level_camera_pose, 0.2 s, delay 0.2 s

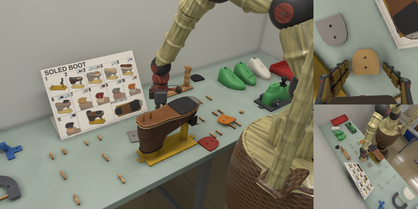R 31 816 1072, 0 100 0, -7 0 100, 97. Base. Camera 835, 1 56 83, 100 -2 0
R508704518500600500493500600097 B500500500

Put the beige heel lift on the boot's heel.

R508704518500600500493500600072
